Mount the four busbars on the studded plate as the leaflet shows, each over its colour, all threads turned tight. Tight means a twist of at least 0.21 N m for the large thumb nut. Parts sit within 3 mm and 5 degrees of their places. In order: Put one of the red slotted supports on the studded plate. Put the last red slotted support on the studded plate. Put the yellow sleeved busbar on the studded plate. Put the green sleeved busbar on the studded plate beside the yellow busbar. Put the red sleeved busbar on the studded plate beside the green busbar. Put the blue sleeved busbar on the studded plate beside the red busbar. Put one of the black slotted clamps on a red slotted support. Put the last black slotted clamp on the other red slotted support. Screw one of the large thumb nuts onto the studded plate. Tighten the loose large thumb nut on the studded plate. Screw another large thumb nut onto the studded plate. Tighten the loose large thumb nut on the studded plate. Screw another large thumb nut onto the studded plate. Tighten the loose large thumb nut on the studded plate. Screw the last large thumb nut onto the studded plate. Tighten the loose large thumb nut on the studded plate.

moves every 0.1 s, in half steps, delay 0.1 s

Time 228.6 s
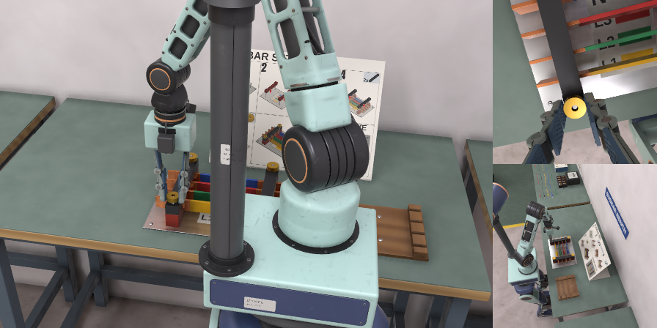C534 R465696511500600499594500466028e507553487

R502502501500618497500
R502502501500620497500
R502502501500616497500
R502502501498614499500
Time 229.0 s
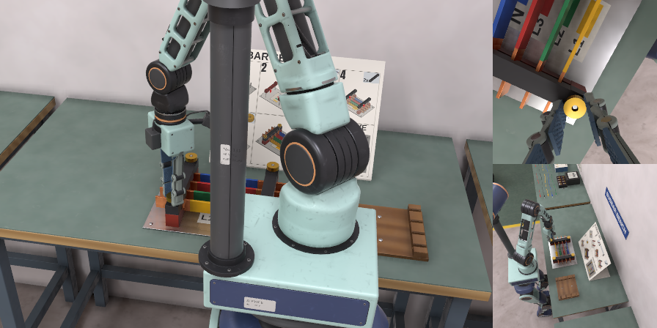C534 R465696511500600499534500406028e502552481

R502502501498614499500
R502502501498614499500
R502502501498616499500
R502502501498616499500
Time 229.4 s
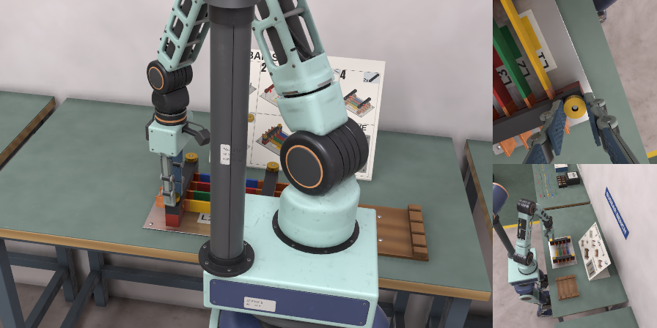C534 R465696510499600500451499413028e498552476

R502502501498614499500
R500502503500618500500
R500502503500616500500e469506471
R502502504500618500500
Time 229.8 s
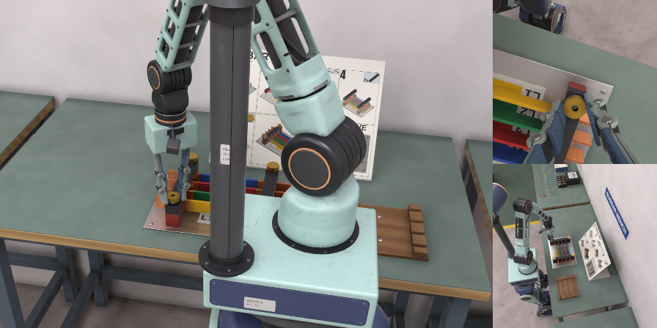C534 R465696510499600500402499481028e492552471

R502502504501616498500
R502502504501616498500
R501502506500614500500
R503502507501616498500
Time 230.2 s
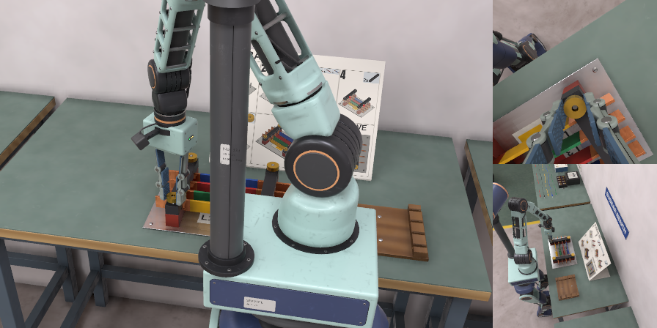C534 R465696510499600500421499561028e487554465

R503502507501618498500
R503502507501616498500
R503502507501614498500e462520464
R504502508501614498500
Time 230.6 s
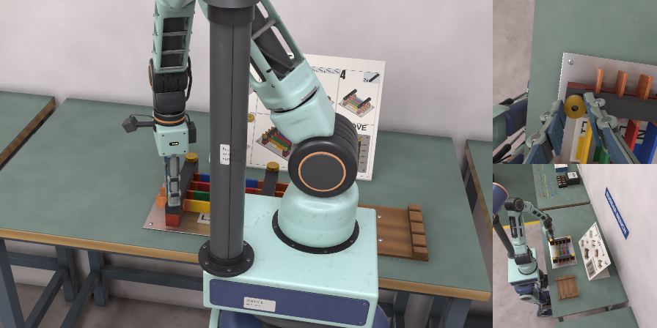C534 R464696510500600500497500600028e480557458

R504502508502614497500
R504502508502612497500
R505502506503592500500
R505502506503568500512
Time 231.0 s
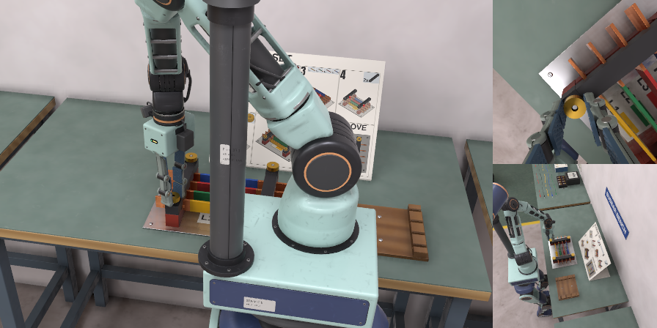C534 R464696510500600499571501571028e474561452

R505502506501538498500
hold
hold
R500500500
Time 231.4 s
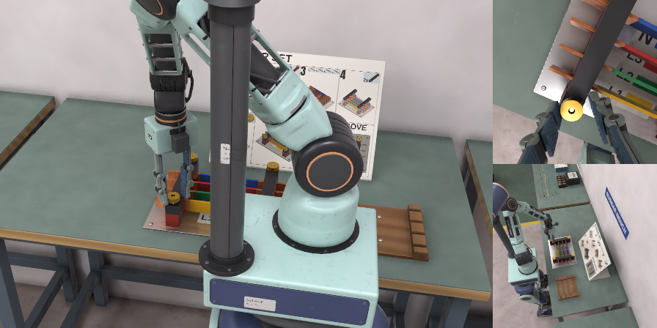C534 R465696511500600500586500552040e472563451

hold
R500500500
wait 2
R500500500500452500500
R500500500500404500500
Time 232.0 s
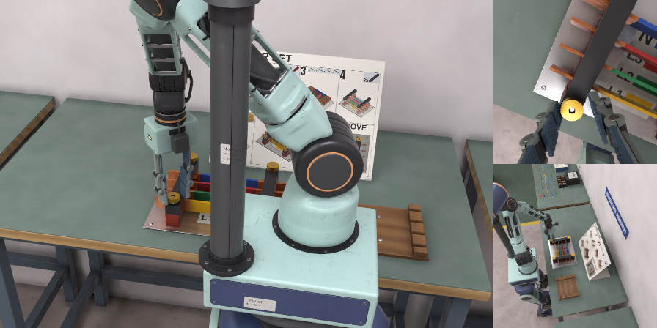C534 R465696511501600500583500555040e473562452

R500498500500386500500e530478526
R501498498500384500500
R500500497500386500500
R498500499500386500500
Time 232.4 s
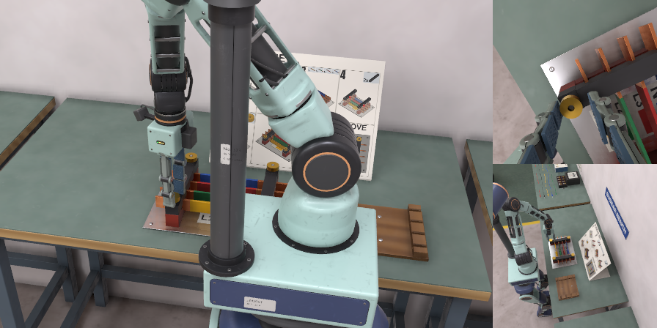C534 R465696511500600501513499599040e480557458

R500498500500386500500
R500498500500386500500
R500500500500386500500
R498500499498384499500
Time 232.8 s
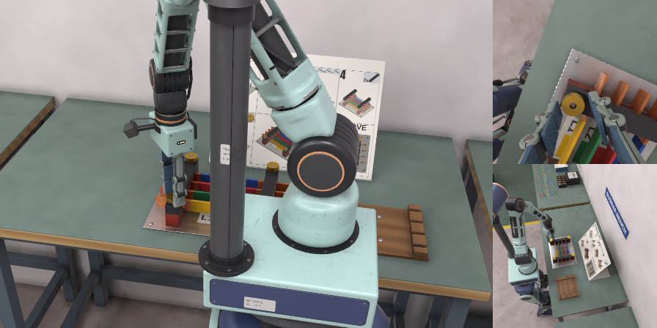C534 R465696511500600501434499575040e487554465

R498500499498384499500
R500500500500386500500e522494525
R500500500500388500500
R498500499500386500500
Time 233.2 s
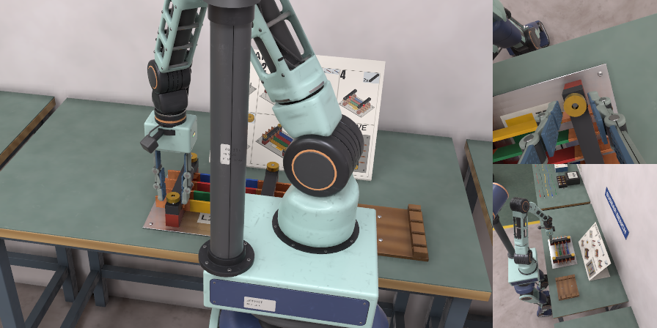C534 R465696511500600501400500498040e492552471

R500500500499386502500
R500500500497388500500
R500500500500384500500
R498500499500386500500e516500519
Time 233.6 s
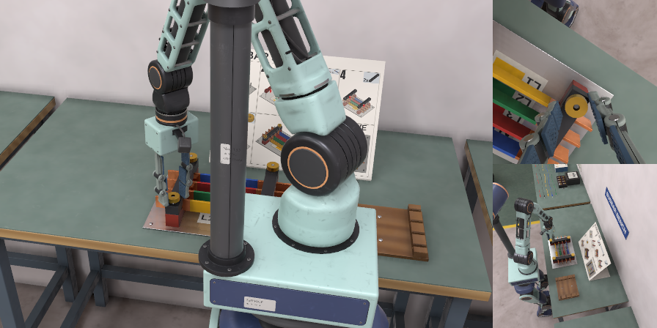C534 R465696511499600499437499422040e498552477

R500500497500386500500
R500500500500384500500
R500500500500386500500
R500500500500386500500
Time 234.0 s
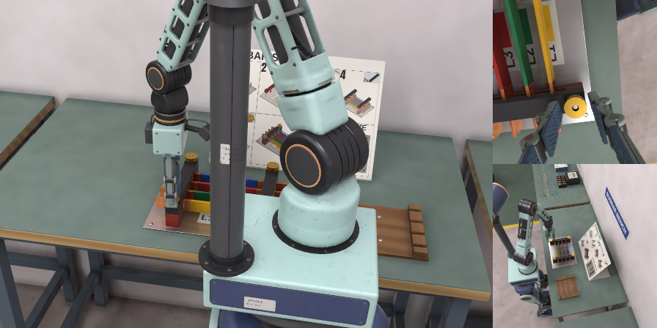C534 R465696511500600499518499402040e502552482

R500500500500386500500
R500500500500384500500
R500500500499386502500e519504521
R498500499499388502500
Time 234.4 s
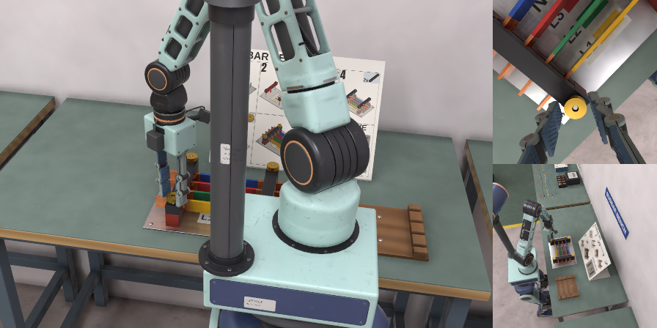C534 R465696511501600500587499450040e507553487

R498500499502386501500
R500500500502384501500
R501500498500386500500
R501500498500390500500
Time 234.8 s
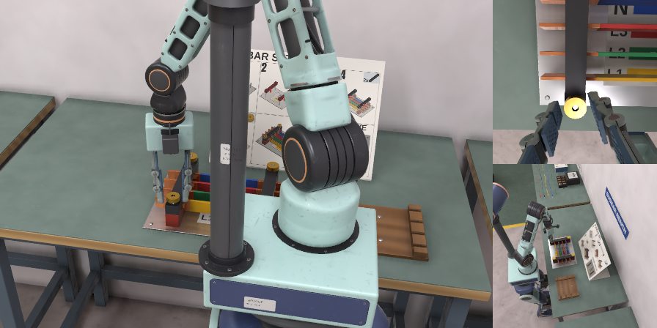C534 R465696511501600500594499534040e512554492

R500500500500410500500
R500500500499434502476
R500500500499464502500
hold
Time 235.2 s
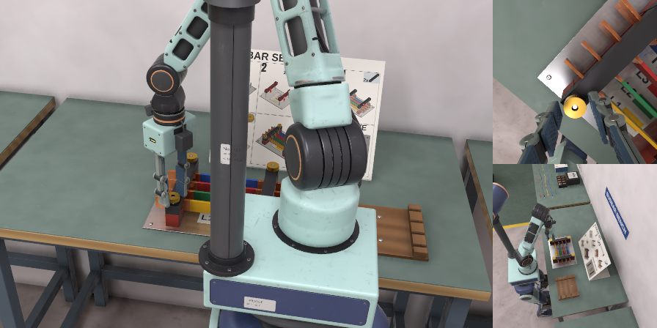C534 R465696511500600500558499581040e516556496

hold
hold
hold
hold
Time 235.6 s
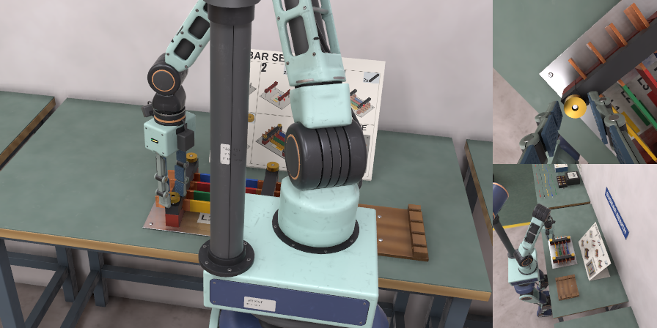C534 R465696511500600500557500582036e516556497

hold
hold
hold
hold
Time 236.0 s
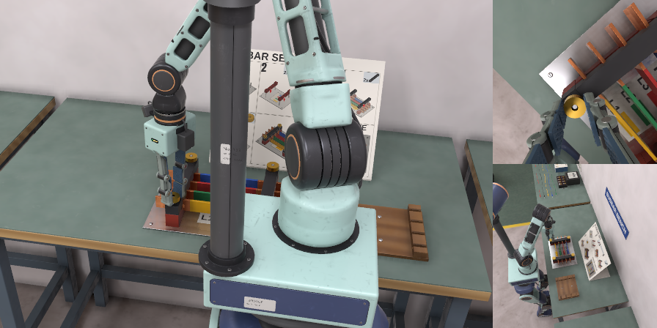C534 R465696511500600500557500582027e516556497

hold
R500500500500548500500e483492483
R500500500501596498500
R500500500500612497500
R500500500498612499500
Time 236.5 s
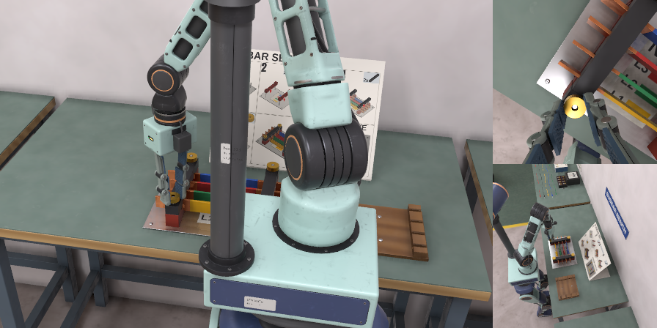C534 R465696511500600500588500548027e511554492

R500502500500616497500
R500502500501614498500
R502502501501616498500
R502502501498616499500
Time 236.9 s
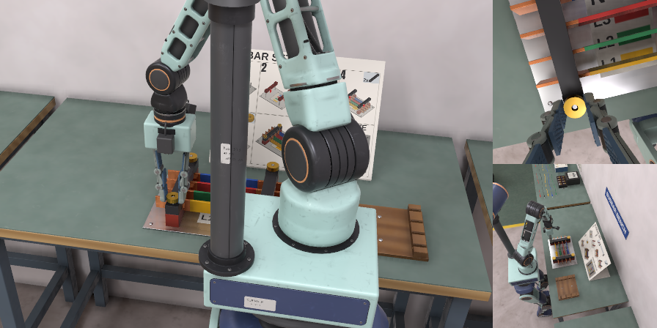C534 R465696511500600500594500465027e507553487

R502502501498614499500
R502502501500614497500
R502502501500614497500e472500471
R502502501498614499500
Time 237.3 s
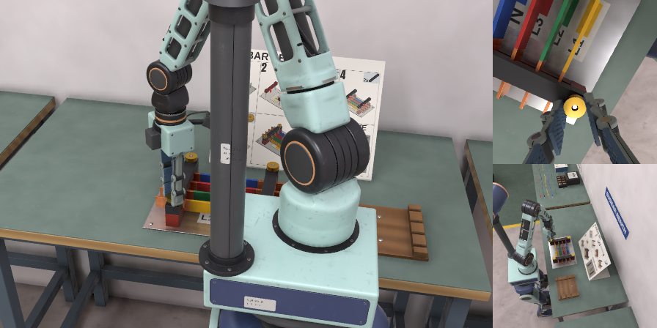C534 R465696511500600500535500406027e502552481

R500502503498616499500
R500502503498616499500
R502502504498614499500
R502502504500616500500
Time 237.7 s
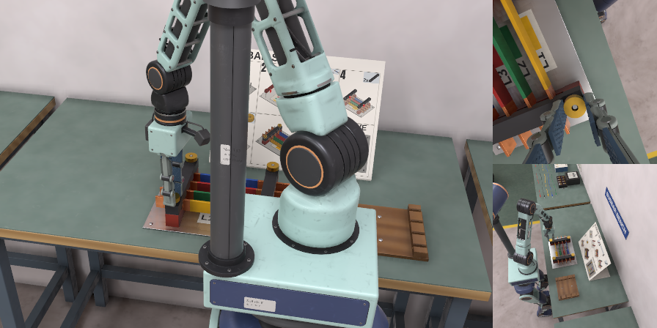C534 R465696510499600500450499413027e497552476

R502502504500614500500
R502502504500616500500
R502502504500616500500
R502502504501616498500e469506468
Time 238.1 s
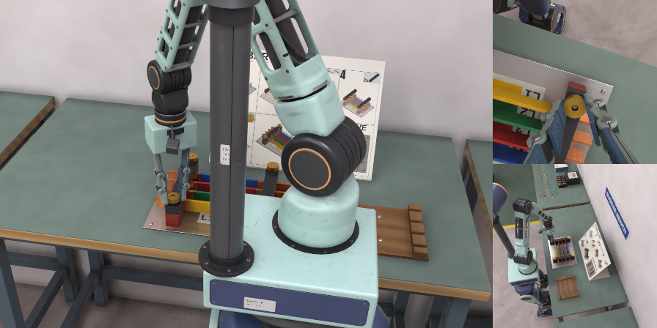C534 R465696510499600500402499481027e493552471

R502502504501614498500
R504502505501616498500
R504502505501614498500
R504502505501616498500
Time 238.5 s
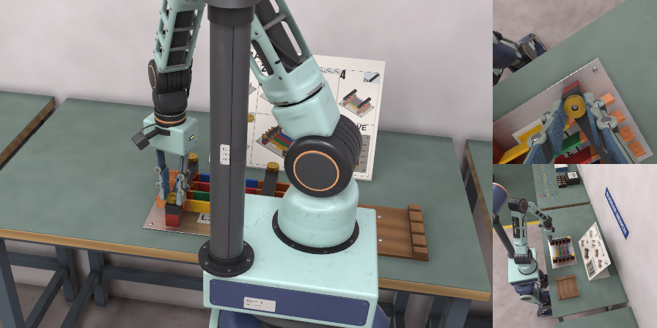C534 R465696510499600500422499562027e487554465

R504502505501616498500
R504502505501616498500e464518465
R504502505501614498500
R504502505501614498500
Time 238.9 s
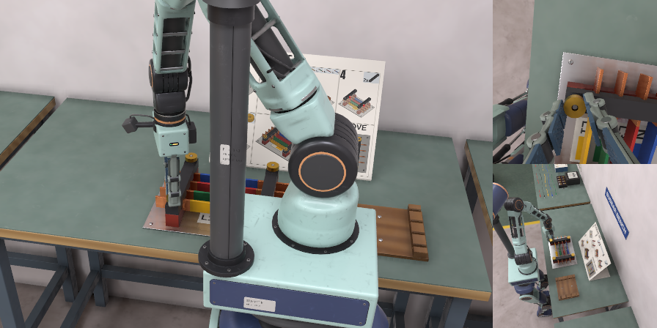C534 R464696510500600500496500600027e480557458

R505502506501616498500
R505502506501610498500
R505500506501592498500
R505500506501568498513e474520477
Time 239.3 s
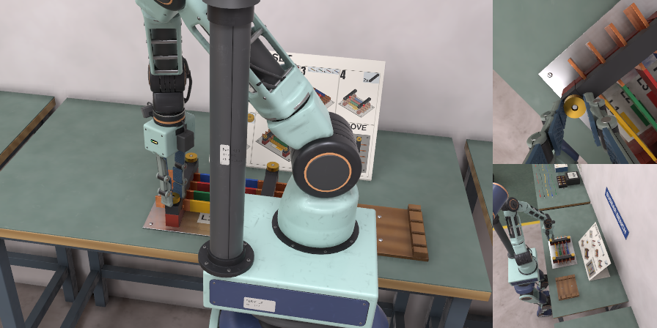C534 R464696510500600500571500570027e474561452

R505500506501536498500e480514486
R504500505501512498500
hold
hold
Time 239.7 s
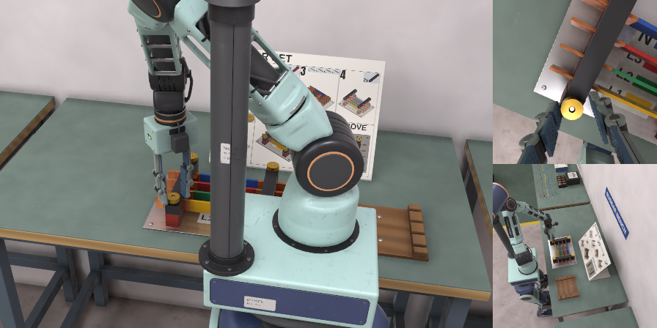C534 R465696511501600500586499551040e472563450

hold
hold
R500502500500452500500
R500502500500404500500
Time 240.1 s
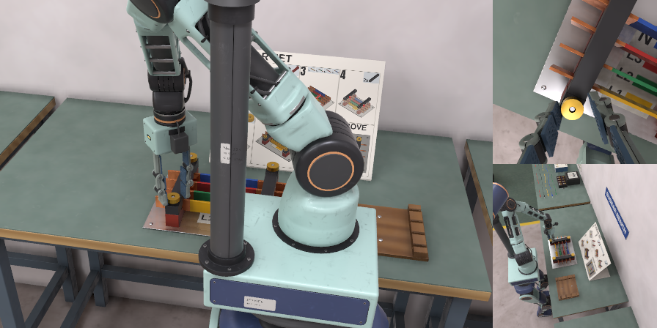C534 R465696511501600500578499563040e473562451

R502500501498386499500
R501498498498384499500
R498500499500384500500
R500500500500384500500
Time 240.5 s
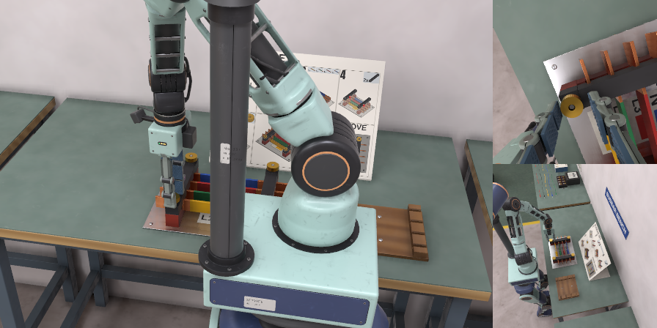C534 R465696511500600501503499600040e480557459

R500500500500386500500e529486528
R500500500497386500500
R500500497498384499500
R500500500500384500500
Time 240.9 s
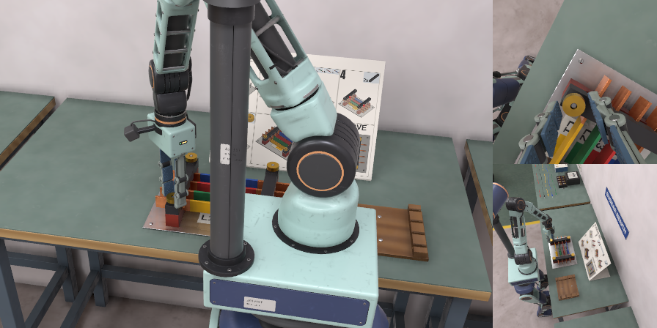C534 R465696511500600501426500567040e486554465

R498500499500384500500
R500500500500386500500
R499498502499388502500
R500498500497386500500e522496525
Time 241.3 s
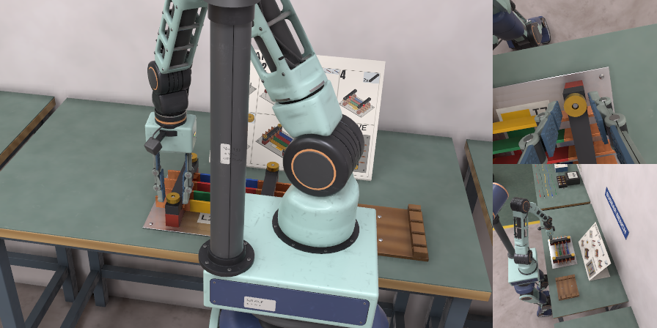C534 R465696511499600500401499486040e493552472

R500500500498388499500
R500502497500384500500
R500500500500386500500
R500500500500386500500
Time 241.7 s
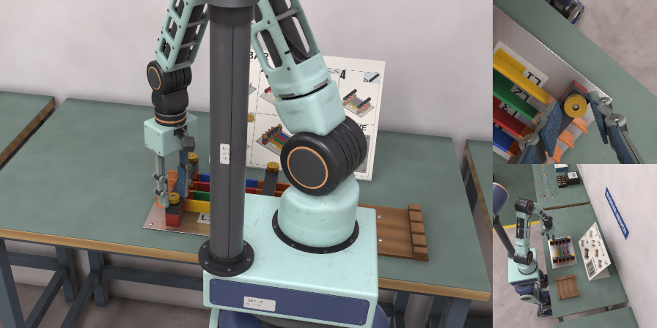C534 R465696511500600500446499416040e497552477

R498500499500386500500
R501500498500386500500
R501500498500388500500
R500500500499386502500
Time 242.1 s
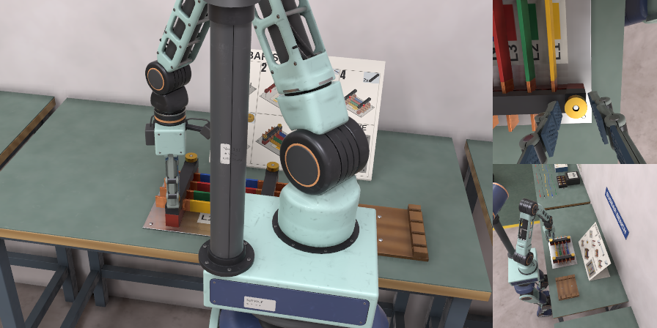C534 R465696511500600500529500404040e502552482

R500500500499386502500e519502521
R500500500500384500500
R498500499500384500500
R498500499500384500500
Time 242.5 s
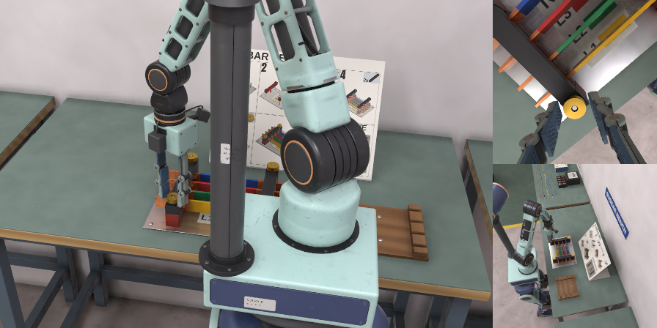C534 R465696511501600499591499459040e506553487

R500500500500384503500
R500500500500384503500
R500500500500388500500
R500500500500390500500e519508521
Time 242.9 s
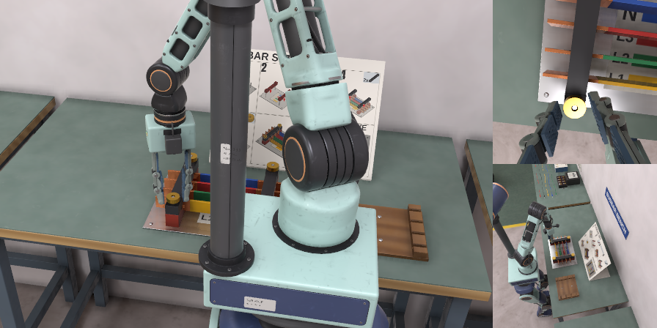C534 R465696511501600500590499543040e512555493

R500500500500408500500
R500500497500434500476
R498500499500464500500
hold
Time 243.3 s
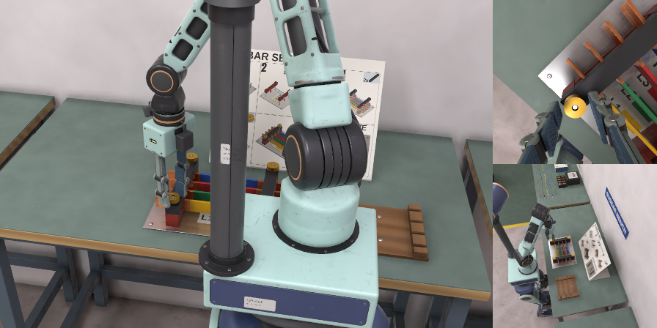C534 R465696511501600500557499582031e514556496

hold
hold
hold
hold
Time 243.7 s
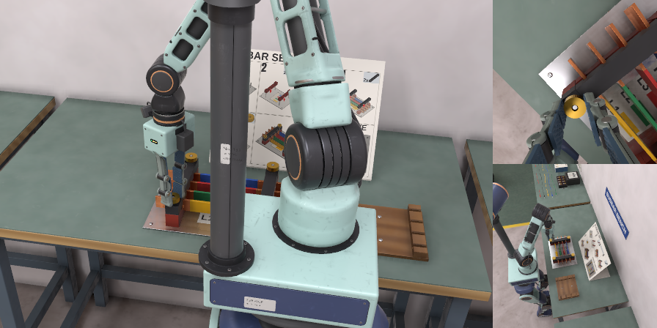C534 R465696511501600500557499582028e515556496

hold
R500500500500548500500
R500500500500596500500
R500500500500614500500
R500502500500616500500
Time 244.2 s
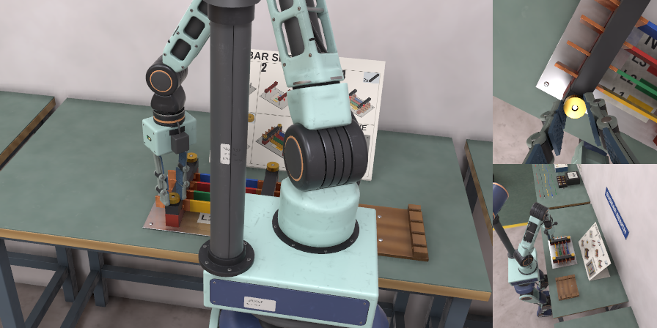C534 R465696511501600500592499539028e511554492

R500502500500614500500
R500502500500616500500
R500502500500616500500
R502502501498614499500
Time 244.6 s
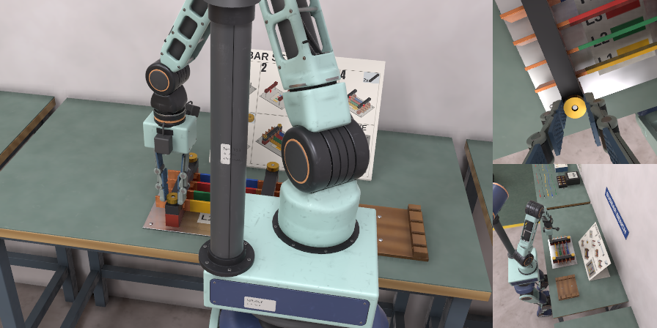C534 R465696511500600500590500456028e507553487

R502502501498616499500
R502502501500614497500e472496471
R502502501500614497500
R502502501500616497500
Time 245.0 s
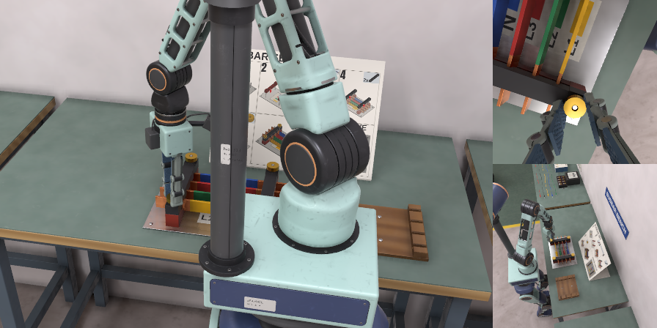C534 R465696511500600500524500403028e502552481

R500502503498614499500
R500502503498614499500
R500502503500614500500
R500502503500616500500
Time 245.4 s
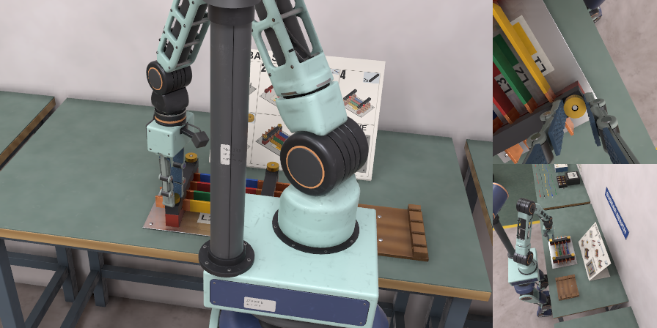C534 R465696510499600500442499418028e497552476

R502502504500616500500
R502502504500614500500
R502502504500616500500
R502502504500616500500e467506470
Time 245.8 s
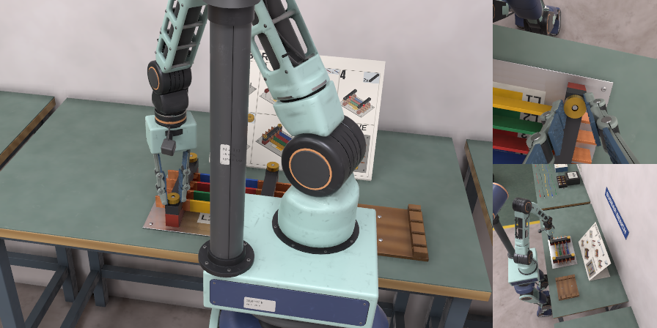C534 R465696510499600500400499492028e492553471

R504502505501614498500
R504502505501616498500
R504502505501616498500
R504502505501614498500
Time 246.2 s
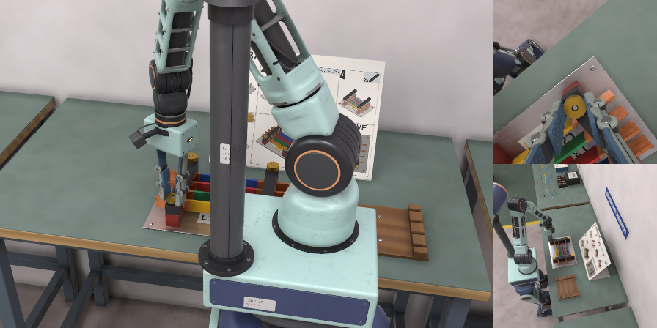C534 R465696510499600500429499570028e486554465

R504502505501616498500
R505502506501614498500
R505502506501616498500
R505502506500616497500
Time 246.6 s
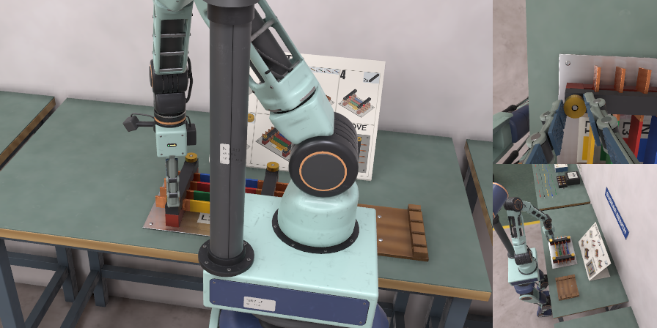C534 R464696510499600501508499600028e480557458

R505502506500614497500
R505502506501612498500e460530462
R505502506501592498500
R505500506501568498512
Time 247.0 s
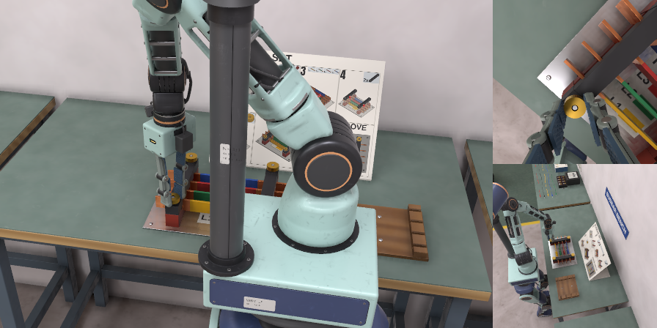C534 R464696510500600500576500565028e473562451

R505500506501536498500
hold
hold
R501502498
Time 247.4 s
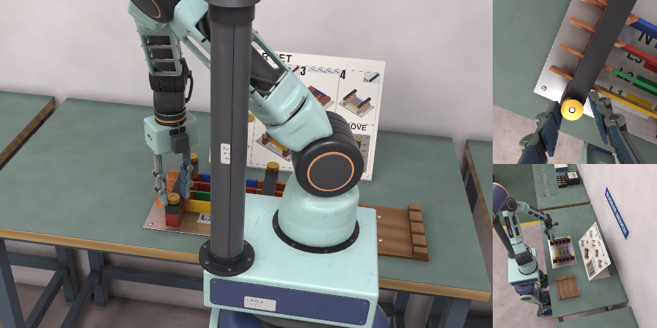C534 R465696511500600500586500552040e472563450

hold
hold
hold
R500500500500450500500
R500500500500402500500
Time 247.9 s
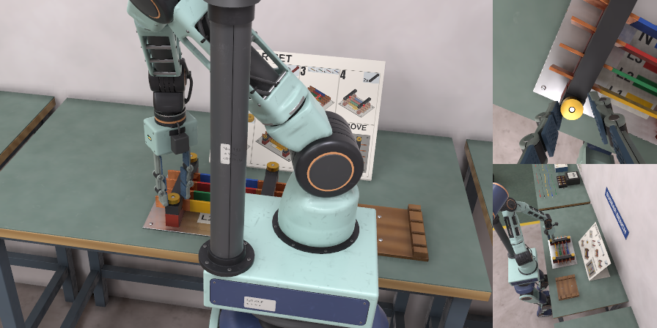C534 R465696511501600500583499556040e473562451

R500500500500384500500
R498500499500382500500
R498500499500380500500
R500500500498380499500
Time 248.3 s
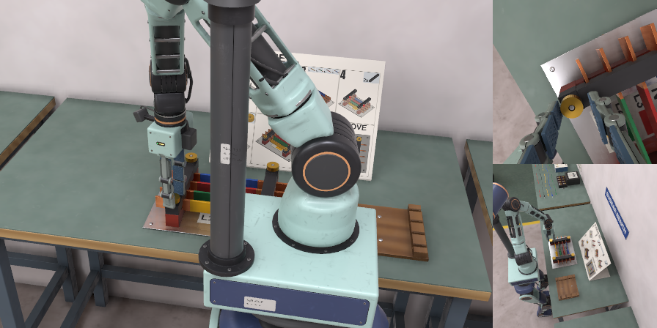C534 R465696511500600501511499599040e480557459

R500500500498384499500e527488528
R500500500500384500500
R501500498500382500500
R500500500500384500500
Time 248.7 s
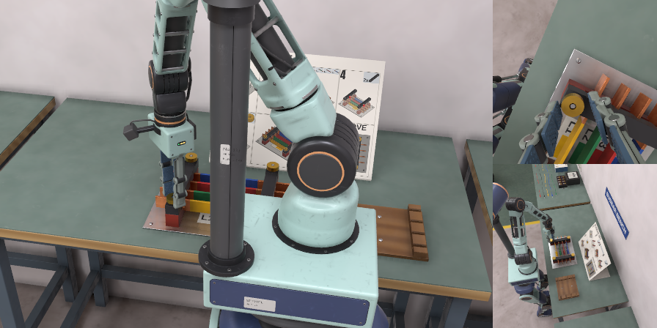C534 R465696511500600501430499571040e487554465

R498500499500382500500
R498500499498382499500
R500498500498384499500e520496527
R500498500499384502500
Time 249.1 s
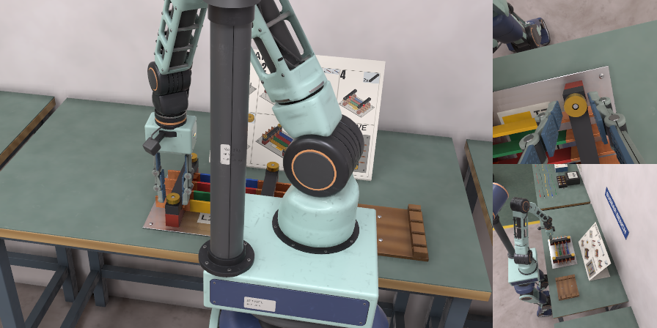C534 R465696511500600500400500491040e492553472

R501500498499382502500
R500502500500382500500
R497500500500380500500
R498500499500382500500
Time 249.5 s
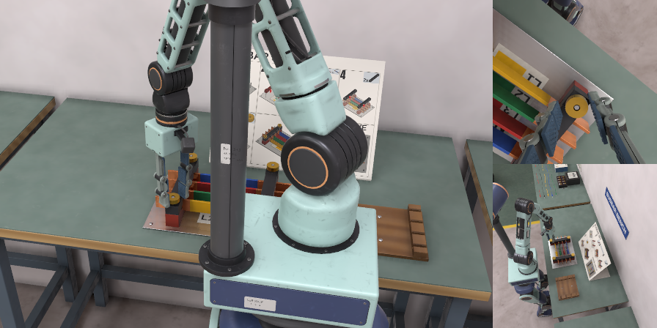C534 R465696511499600500444500417040e498552478

R501500498500382500500e518500520
R501500498500384500500
R498500499500384500500
R500500500500384500500
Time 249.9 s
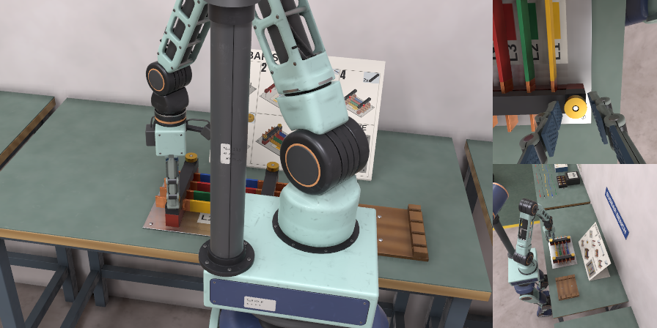C534 R465696511500600500529500404040e502552483

R500500500500382500500
R500500500500382500500
R500500500500382500500e521506522
R500500500499382502500
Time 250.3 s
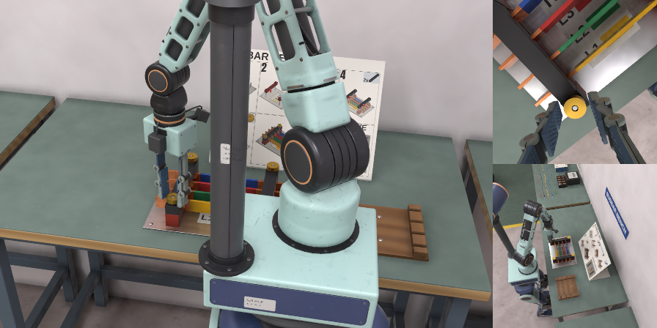C534 R465696511501600500593499462040e507553488

R498500499499382502500
R500500500500386500500
R500500500502408501500
R500500500500434500476e512502511
